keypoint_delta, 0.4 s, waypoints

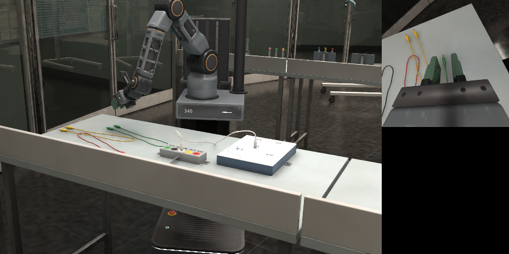R -313 478 1902, -61 58 54, 66 -1 75, 26. Base. Camera 598, 0 29 96, 100 -1 0

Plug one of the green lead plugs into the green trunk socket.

R482573513481480489474480495 B500500500
